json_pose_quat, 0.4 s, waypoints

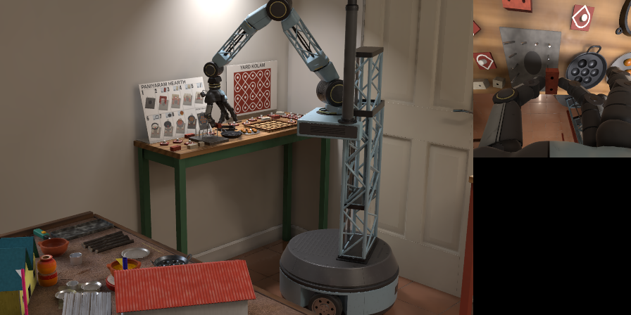R 633 135 93, -2 -5 -100, -40 -91 6, 21, tips 0 -24 176, 30 106 171, 0 20 178, -30 106 171. Base. Camera -700 3164 770, 36 -90 -25, -93 -37 0
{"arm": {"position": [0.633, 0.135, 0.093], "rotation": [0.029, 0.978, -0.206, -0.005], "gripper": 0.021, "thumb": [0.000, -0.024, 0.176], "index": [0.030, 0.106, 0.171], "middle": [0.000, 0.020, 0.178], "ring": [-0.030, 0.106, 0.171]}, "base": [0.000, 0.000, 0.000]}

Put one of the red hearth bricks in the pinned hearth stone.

{"arm": {"position": [0.634, 0.141, 0.091], "rotation": [0.026, 0.977, -0.209, -0.004], "gripper": 0.006, "thumb": [0.000, -0.020, 0.175], "index": [0.030, 0.105, 0.171], "middle": [0.000, 0.014, 0.176], "ring": [-0.030, 0.105, 0.171]}}
